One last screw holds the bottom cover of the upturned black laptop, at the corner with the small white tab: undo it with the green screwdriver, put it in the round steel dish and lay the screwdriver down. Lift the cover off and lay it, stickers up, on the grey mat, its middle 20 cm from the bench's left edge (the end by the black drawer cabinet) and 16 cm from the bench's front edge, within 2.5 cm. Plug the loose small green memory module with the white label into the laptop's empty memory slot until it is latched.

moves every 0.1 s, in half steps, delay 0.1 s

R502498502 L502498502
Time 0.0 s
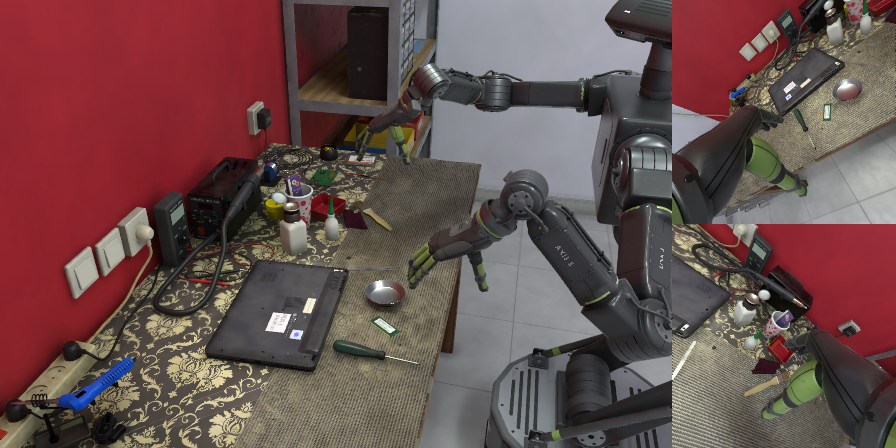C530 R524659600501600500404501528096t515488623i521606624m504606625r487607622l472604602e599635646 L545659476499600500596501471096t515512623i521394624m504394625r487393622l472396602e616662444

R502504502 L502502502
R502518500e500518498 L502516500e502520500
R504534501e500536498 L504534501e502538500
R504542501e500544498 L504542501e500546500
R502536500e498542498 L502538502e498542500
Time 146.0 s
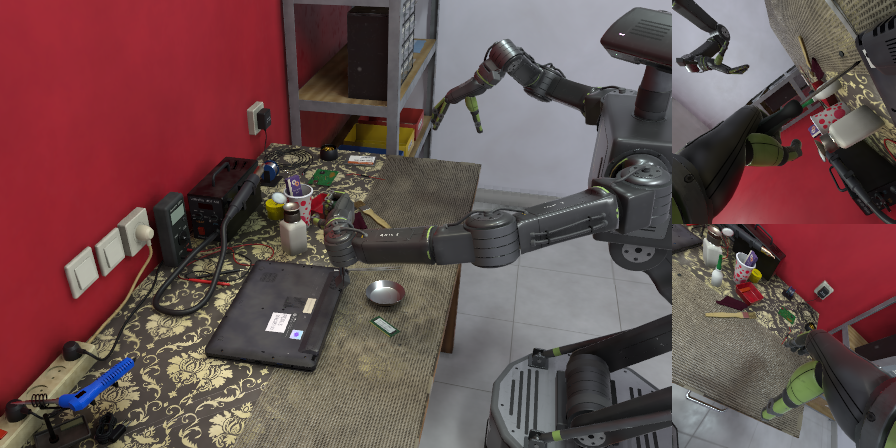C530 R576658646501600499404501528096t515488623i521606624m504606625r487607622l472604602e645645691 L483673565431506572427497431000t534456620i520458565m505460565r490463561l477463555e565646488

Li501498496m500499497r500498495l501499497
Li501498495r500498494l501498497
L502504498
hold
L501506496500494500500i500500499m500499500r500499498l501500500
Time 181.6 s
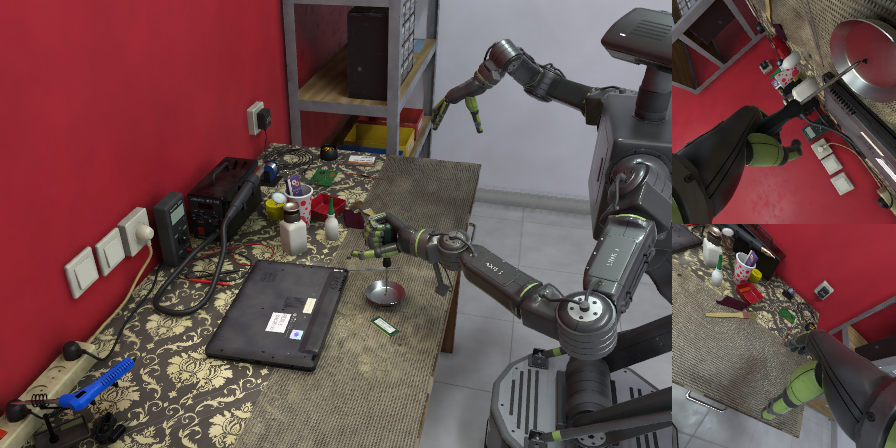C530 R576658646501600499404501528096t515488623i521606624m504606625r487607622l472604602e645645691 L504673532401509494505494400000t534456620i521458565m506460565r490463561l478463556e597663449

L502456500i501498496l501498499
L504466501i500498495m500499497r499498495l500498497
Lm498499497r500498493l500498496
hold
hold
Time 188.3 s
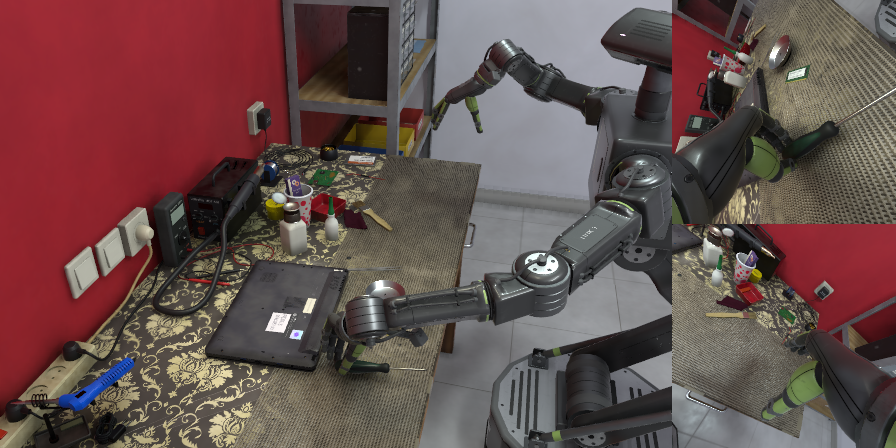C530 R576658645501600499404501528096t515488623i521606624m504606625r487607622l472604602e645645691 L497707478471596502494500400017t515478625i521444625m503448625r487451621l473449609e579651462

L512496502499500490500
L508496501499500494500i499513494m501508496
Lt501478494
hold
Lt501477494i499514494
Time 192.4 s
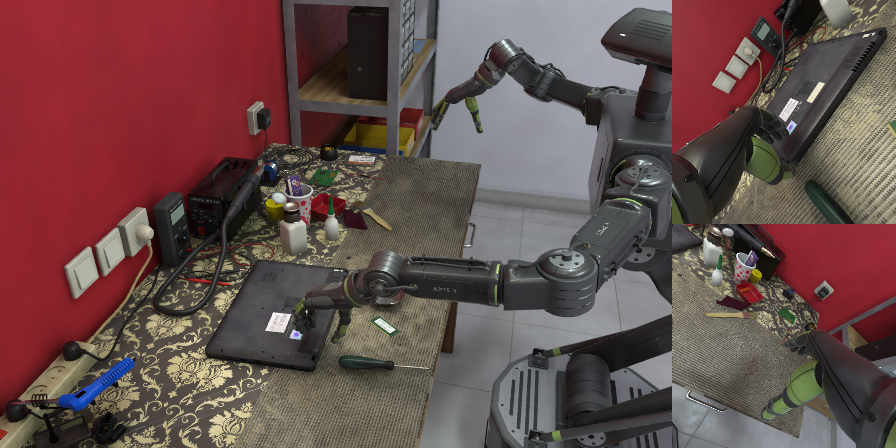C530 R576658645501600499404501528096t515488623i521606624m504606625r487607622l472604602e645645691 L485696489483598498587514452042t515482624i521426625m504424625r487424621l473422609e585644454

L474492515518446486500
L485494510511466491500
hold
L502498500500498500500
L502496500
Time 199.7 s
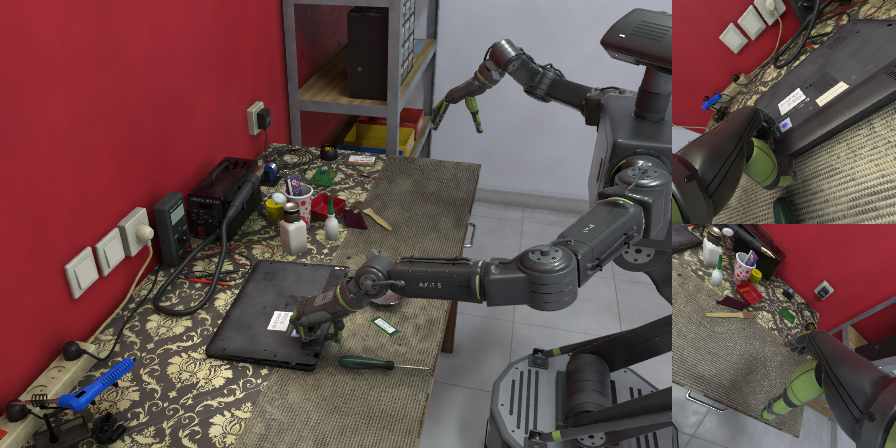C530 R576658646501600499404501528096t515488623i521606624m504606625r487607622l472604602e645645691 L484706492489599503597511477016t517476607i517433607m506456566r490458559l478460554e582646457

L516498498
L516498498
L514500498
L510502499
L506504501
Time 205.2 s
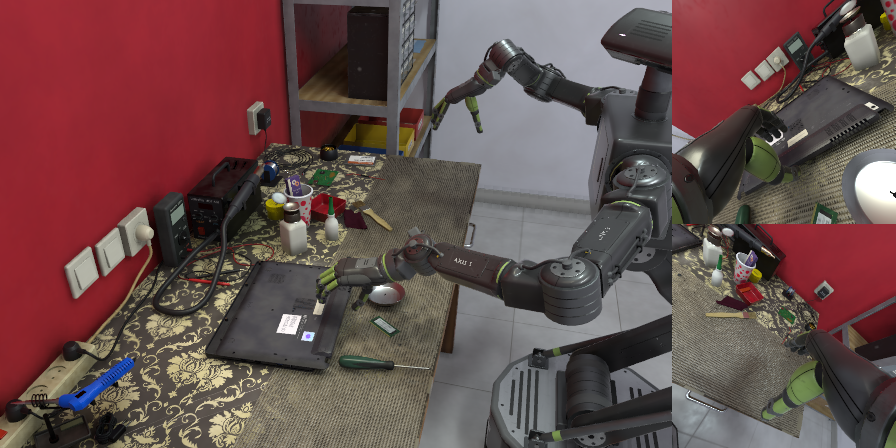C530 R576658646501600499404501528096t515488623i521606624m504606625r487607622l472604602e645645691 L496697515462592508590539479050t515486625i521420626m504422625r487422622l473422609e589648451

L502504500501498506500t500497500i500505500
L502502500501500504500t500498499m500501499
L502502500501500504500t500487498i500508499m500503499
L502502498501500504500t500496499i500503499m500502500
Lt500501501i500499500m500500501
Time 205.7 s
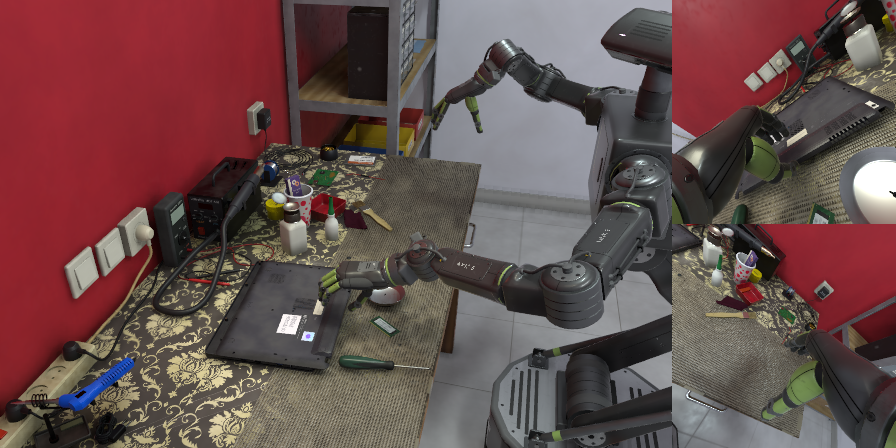C530 R576658646501600499404501528096t515488623i521606624m504606625r487607622l472604602e645645691 L495699515458590510588544481032t515476623i521430625m504427625r487426622l473423609e589650451

Lt500505501
L502498500
Lt500501500i500499500
L502498500500500502500
L502504500499500504500
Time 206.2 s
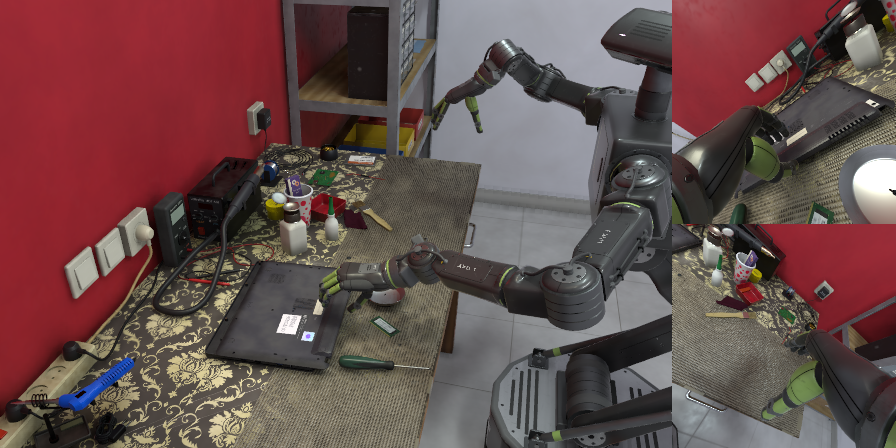C530 R576658646501600499404501528096t515488623i521606624m504606625r487607622l472604602e645645691 L495699515457590510588544480039t515480624i521426625m504426626r487426622l473423609e590650451

L502512500501500504500
L502514502501500506500
L502514502501500506500
L504514501501500506500
L502512500501500506500
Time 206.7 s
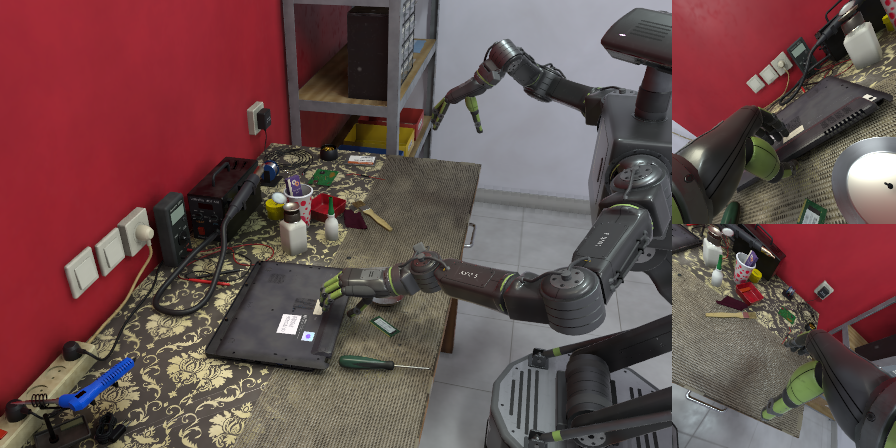C530 R576658646501600499404501528096t515488623i521606624m504606625r487607622l472604602e645645691 L495704515452587511585549481040t515480624i521426625m504426626r487426622l473423609e590653451

L502508500
L502502500
hold
hold
L502500500499500504500t500494500i500505500m500506500r500505500l500505500
L500504500501500506500
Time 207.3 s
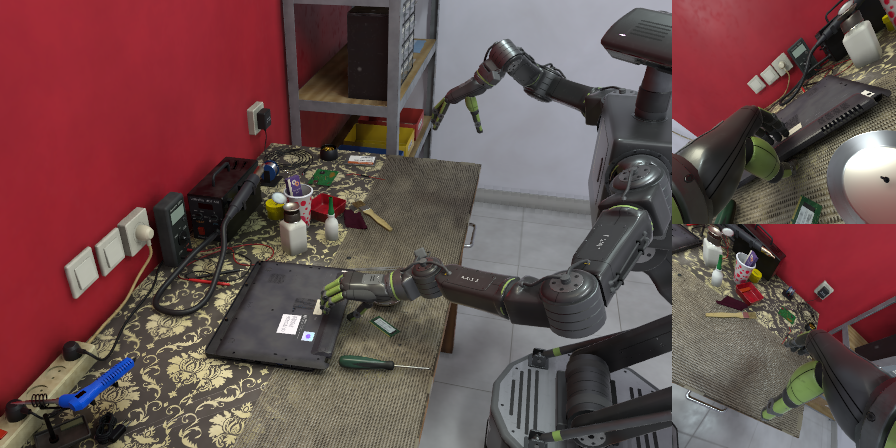C530 R576658646501600499404501528096t515488623i521606624m504606625r487607622l472604602e645645691 L495705515451586511584550481039t515480625i521426625m504426626r487426622l473424609e590654451

L498504502503500508500i500505500m500506500r500505500l500505500
L494500501502500512500t500496500i500505500m500502500r500505500l500505500
L496500499502500514500t500497499i500501499m500501499r500506500l500506500
L500500500504500517500t500493498i500502499m500501499r500504500
L502500500504500519500t500492498i500503499m500502499
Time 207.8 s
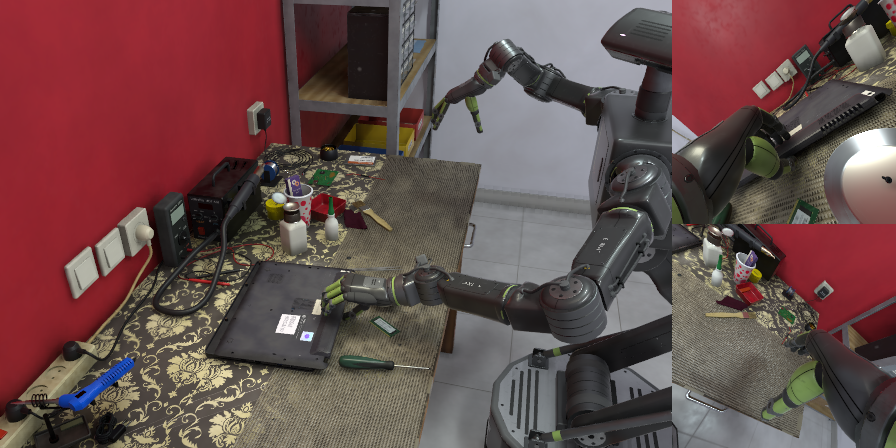C530 R576658646501600499404501528096t515488623i521606624m504606625r487607622l472604602e645645691 L494705515442580513579559482026t515474624i521432625m504432625r487435622l472433609e592659451

L502500502504500517500t500491498i500505499m500503499r500502500l500502500
L502498502503500510500t501491498i500505499m500504499r500503499
Lt501491498i499505499
Lt501490498i499506499r500503499l500501500
Lt501489497m500503499
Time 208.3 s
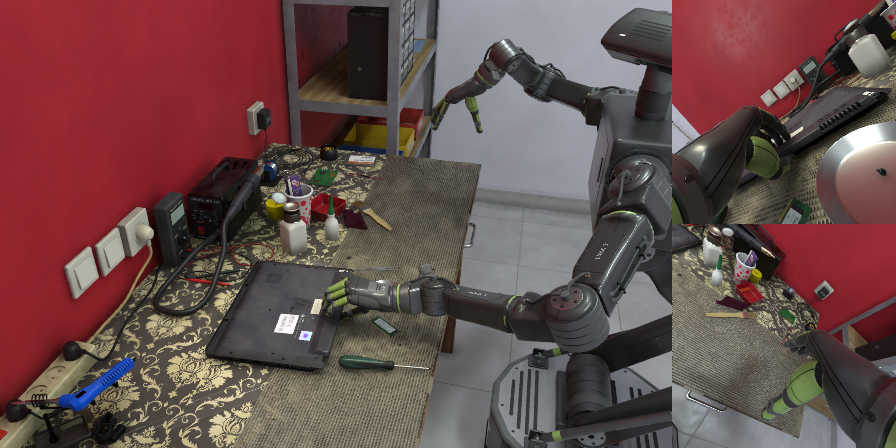C530 R576658646501600499404501528096t515488623i521606624m504606625r487607622l472604602e645645691 L494705515434574514572567484022t515471624i521435625m504434625r487437621l472436609e593662452

Li500506499m500504499l500501500
L504496501501500508500t501488497e500504502
L504496499504500517500e504510501
L504496499506500519500i500507498m500504499l500501500
L504494499503500521500m500504499
L506488501503500521500t500490497m500504499r501503499
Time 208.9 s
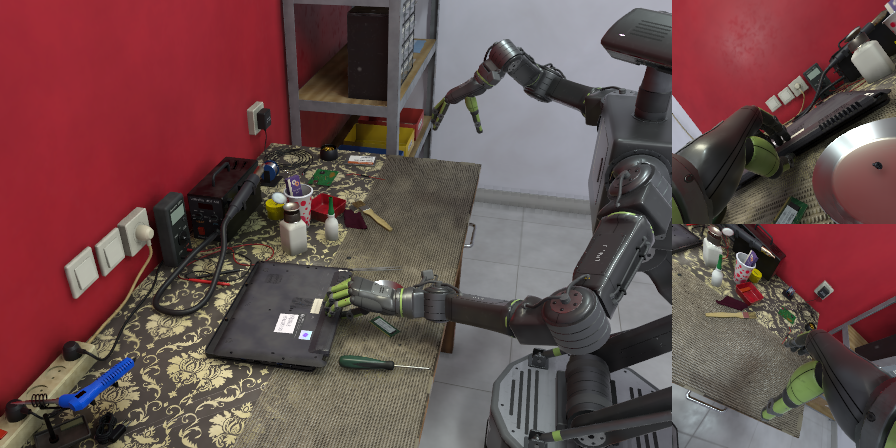C530 R576658646501600499404501528096t515488623i521606624m504606625r487607622l472604602e645645691 L494705515426565516564576486018t516469623i521436625m504435625r487437621l472437609e594665452

L506482501505500521500m500504499l500501500
L506478501505500521500
L506478499504500519500t500492498i500505499m500504499
L504484499503500510500
Ll500501500
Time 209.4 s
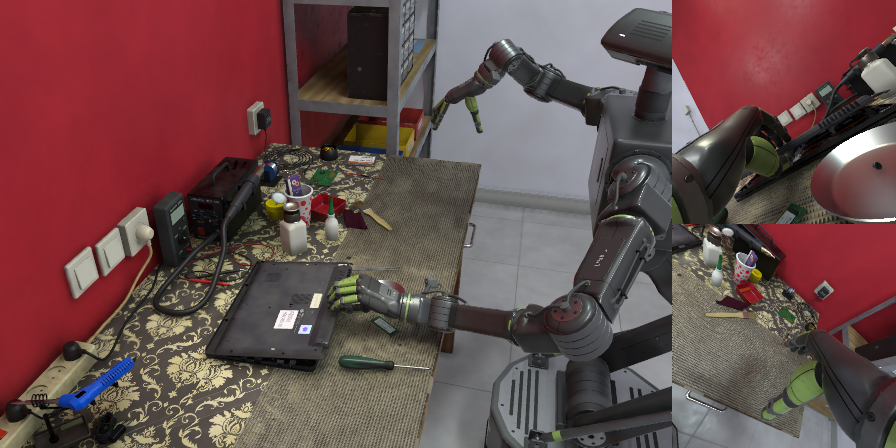C530 R576658646501600499404501528096t515488623i521606624m504606625r487607622l472604602e645645691 L494700515415550519549587489012t515465623i521439624m504438624r488439621l472438609e595667452

Li500505499m500503499
Lt501493498
L502496500500500502500t501489497i499507498m501504499r500502500
L504486501501500510500t503477491i499513495m501507497r500503499
L504474501504500519500t503475490i499514495m501508497r500504499
L504470501505500521500t503475489i499515494m500509496r500505498l501502500
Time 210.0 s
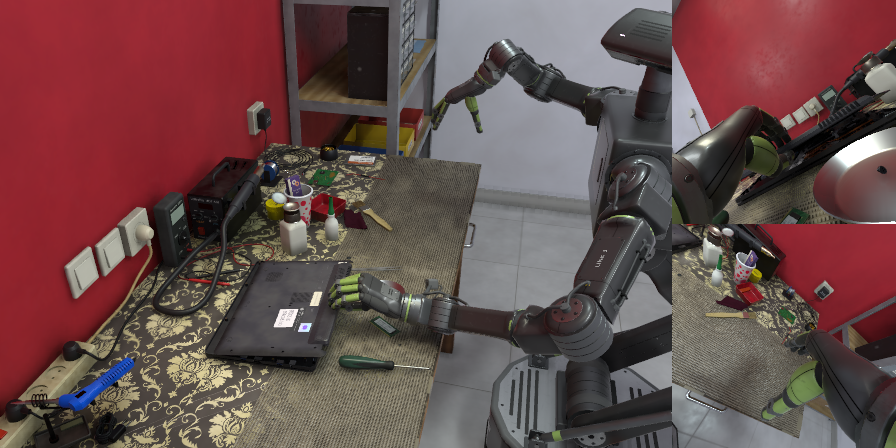C530 R576658646501600499404501528096t515488623i521606624m504606625r487607622l472604602e645645691 L495698515413545519544589490008t516463622i521440624m504439624r488440621l472439609e595668452

L504470501505500521500i499516494m500509497
L502468500504500517500t502477489i500516493m500509496
L500466500504500515500t503476489i500516494m500509497r500504499l500501500
L500464502504500515500t503475488i500517493l500501500
L500464502502500512500t503474488i499517493m501510496r500504499l500502500
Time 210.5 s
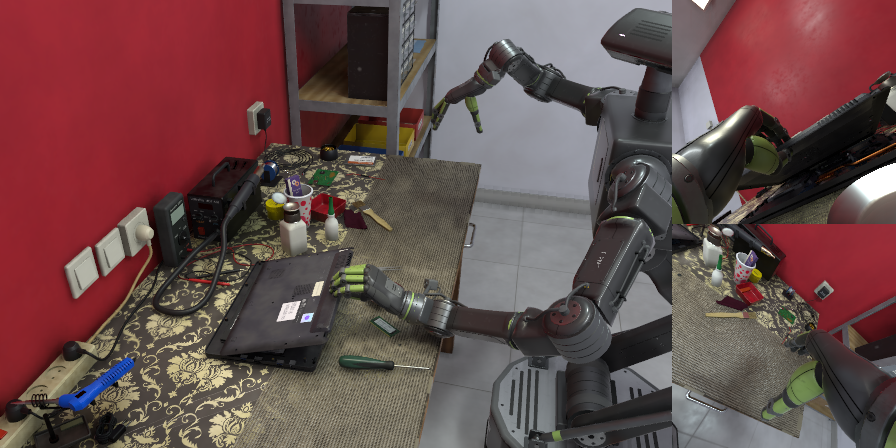C530 R576658646501600499404501528096t515488623i521606624m504606625r487607622l472604602e645645691 L494689515406529521528596494002t516459622i521442624m504442624r488442620l473441609e595670453

L500476500t503473487i498519492m501511495r501505498
hold
L502496500t502474487i499522491m500512495l500501500
hold
L502492500
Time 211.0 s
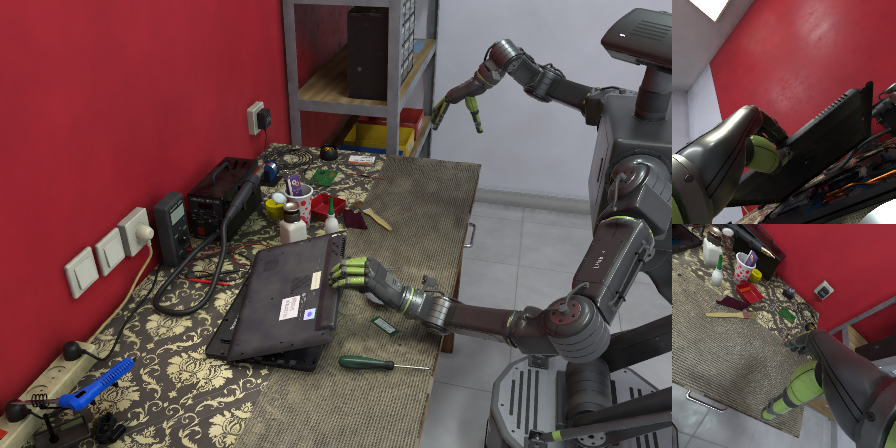C530 R576658646501600499404501528096t515488623i521606624m504606625r487607622l472604602e645645691 L494685515405525521524597494001t516459622i516442625m503444624r488445619l473444609e595669453

L506472499t502473486i504522490r500501500
L508446499500500498500e504468482
L510434499501500496500
L510434499499500496500
L510436499499500496500
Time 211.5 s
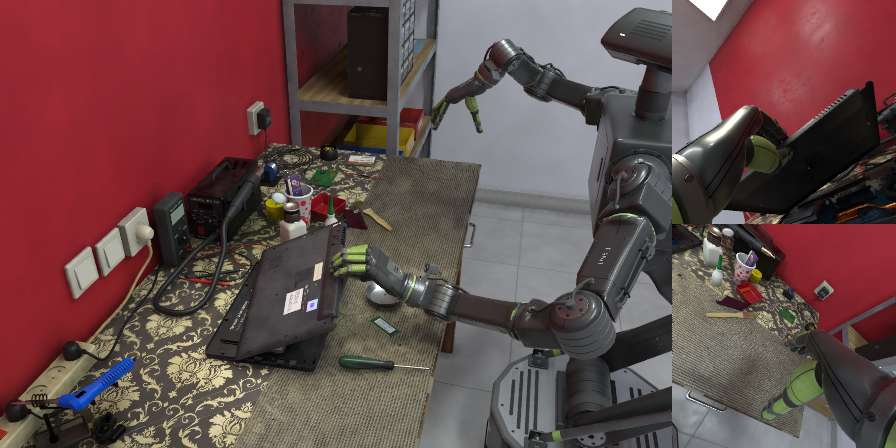C530 R576658645501600499404501528096t515488623i521606624m504606625r487607622l472604602e645645691 L495675515406527521526596494001t516458622i519441625m503444625r488444620l473444609e596662449

L508438499
L506460499500500498500t500474487m502511494r500502499
L504484501500500500500
hold
hold
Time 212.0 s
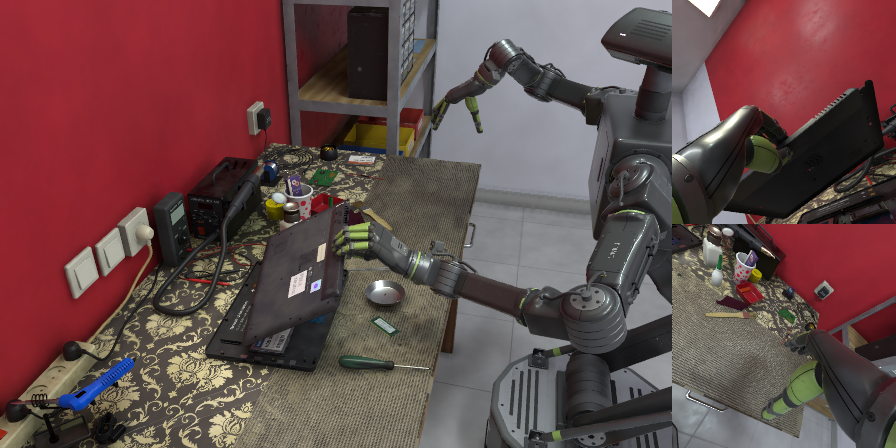C530 R576658646501600499404501528096t515488623i521606624m504606625r487607622l472604602e645645691 L497665515407529521529596494001t516458622i519441625m504443625r488444620l473444609e598658447

hold
L502496500e504510501
Le510524501
Lt499475487i501523489m500511493r500502500e512530503
Le511534505
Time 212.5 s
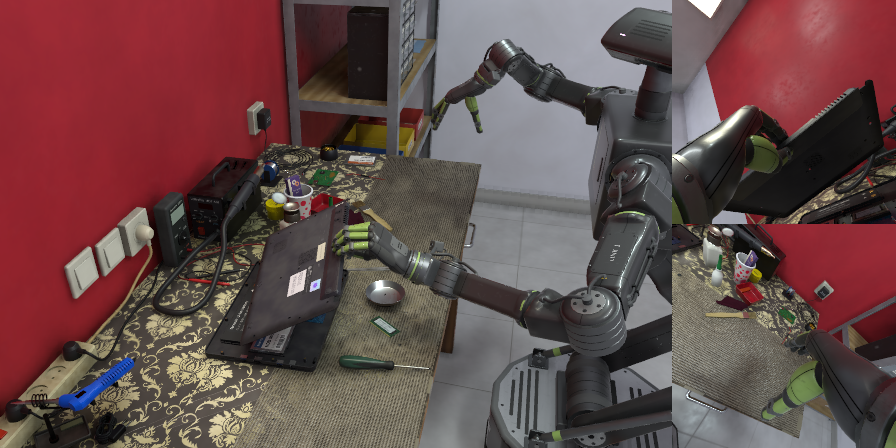C530 R576658646501600499404501528096t515488623i521606624m504606625r487607622l472604602e645645691 L496665514407529521528596494001t516458622i519442625m504443625r488444620l473444609e599662447

Le513536506
Li502524488r500502500e515542510
L502496502e517544512
Le516546514
Lt498475488i499522489r500504499e516548518
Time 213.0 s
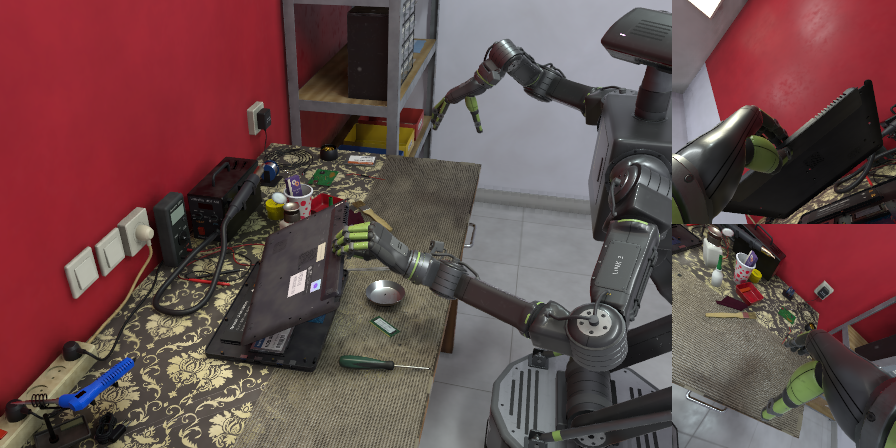C530 R576658645501600499404501528096t515488623i521606624m504606625r487607622l472604602e645645691 L496665515407529521528596494001t516459622i521442625m503443624r488445621l473444609e603674450

Le517552522
Li498521490e519554527
Lt498473487i495517492r501506498e518554531
Li498519490e518552535
Li503524488e515550538
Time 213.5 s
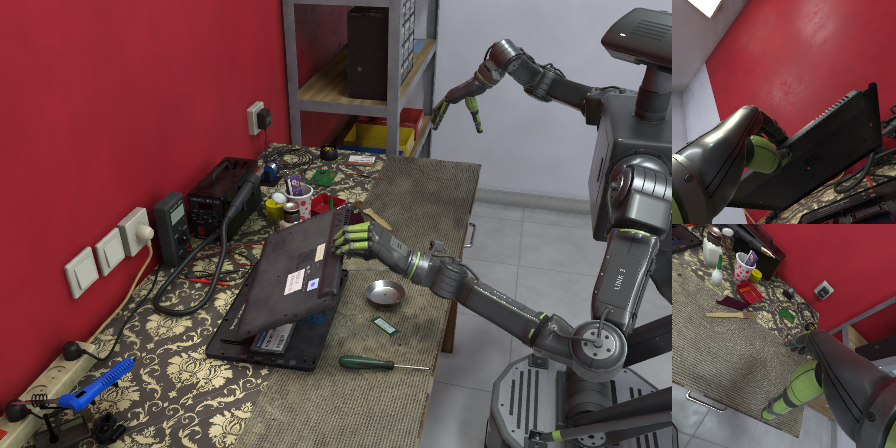C530 R576658646501600499404501528096t515488623i521606624m504606625r487607622l472604602e645645691 L496665514407529520528596494001t515459622i519441625m503444624r488447621l473444609e608687457

Le513548538
Lt499474487i500522489e511544540
Le511538538
L505496476e518522516
L510500441498502502500e531508494
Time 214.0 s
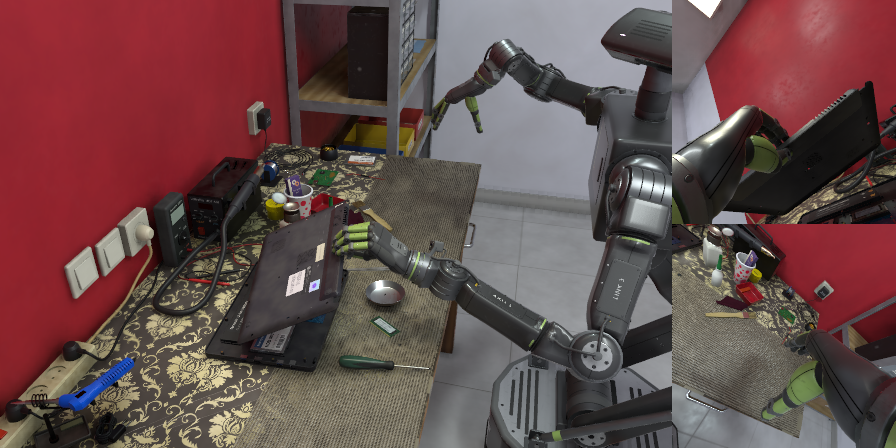C530 R576658646501600499404501528096t515488623i521606624m504606625r487607622l472604602e645645691 L497665513406529520528596494001t515459622i521442625m503444624r488446621l473444609e612697465

L510502419e536504484
L511502415498504502500e534506490
L509502416e529506498
L509502416498502500500e522508501
L511502417498502502500e518504500
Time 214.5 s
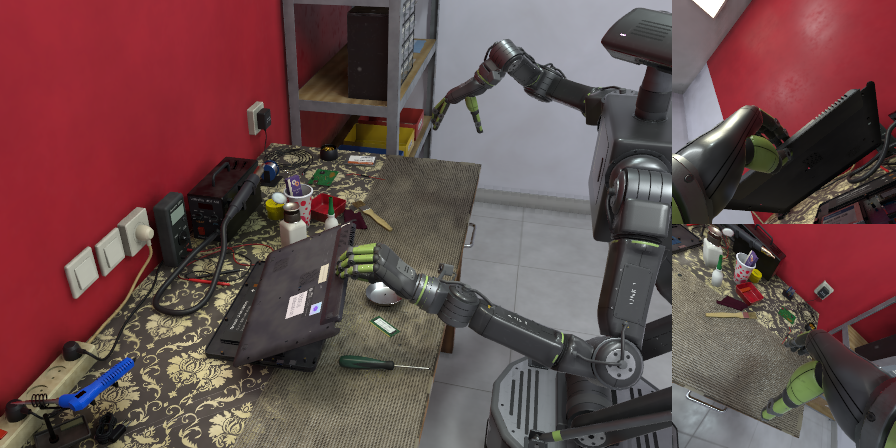C530 R576658645501600499404501528096t515488623i521606624m504606625r487607622l472604602e645645691 L499666490407529522528596490001t515459622i521442625m503444624r488446621l473444609e620698463

L511500417498502502500e512502500
L508502418498502502500
L508502418498502502500
L509500416498504502500
L509500416
